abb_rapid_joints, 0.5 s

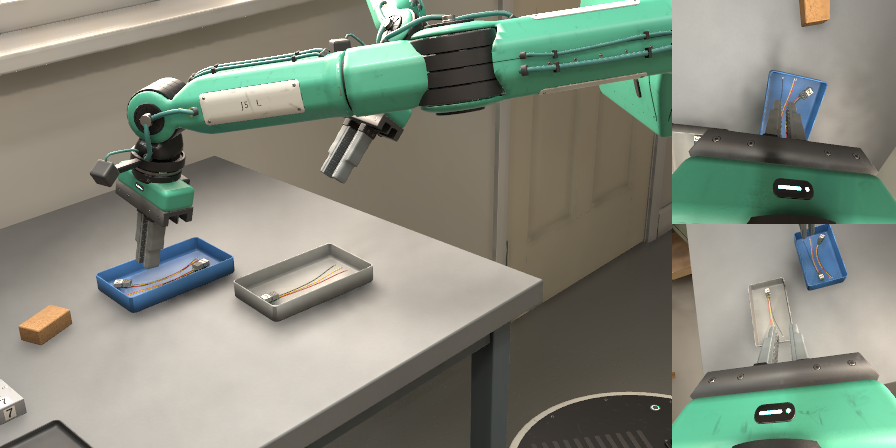R joints 103 9 -110 104 54 -57 -97, 598 120 139, 58 32 -75, 49 -87 0, 17. L joints 89 10 -106 32 100 -68 -121, 864 174 62, 21 -3 -98, 57 -80 15, 8. Torso joints 640. Camera 739 1360 631, -10 -90 -42, -99 13 -5
T_ROB_R: MoveAbsJ [102.8,9.4,-109.8,104.4,53.7,-57.0,-96.9], vmax, fine, tool0;
T_ROB_R: g_MoveTo 17.2;
T_ROB_L: MoveAbsJ [88.9,9.6,-106.0,32.4,100.0,-68.0,-121.1], vmax, fine, tool0;
T_ROB_L: g_MoveTo 8.0;
Set_torso [639.9];

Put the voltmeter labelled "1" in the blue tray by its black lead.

T_ROB_R: MoveAbsJ [102.9,9.4,-109.7,104.4,53.9,-57.0,-97.0], vmax, fine, tool0;
T_ROB_L: MoveAbsJ [98.4,21.0,-107.3,53.8,99.7,-71.6,-112.0], vmax, fine, tool0;
T_ROB_L: g_MoveTo 9.0;
Set_torso [638.6];
